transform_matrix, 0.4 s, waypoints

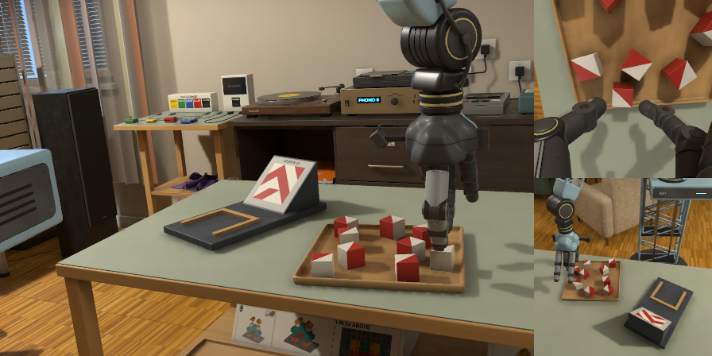R 556 -488 71, 3 0 -100, 99 -10 3, 42, tips 0 -34 176, 30 123 158, 0 31 178, -30 123 158. Camera -309 -526 380, 91 33 -25, 32 -94 -9
matrix: 0.101 0.994 0.029 0.556 0.995 -0.101 0.000 -0.488 0.003 0.029 -1.000 0.071; gripper: 0.042; thumb: 0.000 -0.034 0.176; index: 0.030 0.123 0.158; middle: 0.000 0.031 0.178; ring: -0.030 0.123 0.158

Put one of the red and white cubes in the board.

matrix: 0.101 0.994 0.035 0.556 0.995 -0.101 -0.005 -0.488 -0.002 0.035 -0.999 0.040; gripper: 0.043; index: 0.030 0.125 0.157; middle: 0.000 0.032 0.178; ring: -0.030 0.125 0.157
